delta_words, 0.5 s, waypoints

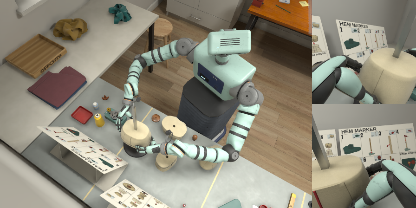R -115 1104 546, 37 65 -66, -86 -1 -51, 81, tips 11 -11 103, 17 88 104, 3 83 105. L -22 1106 454, -46 59 66, 82 1 57, 81, tips 12 9 104, 17 -88 105, 3 -84 106. Base. Camera 1263, 3 85 53, 100 -3 0

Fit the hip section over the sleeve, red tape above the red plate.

R right 1 near 1t500497498i500503499m500502500 L left 2 up 2 away 1 tipaway 0t500502499i499497499m500497500 B500500500
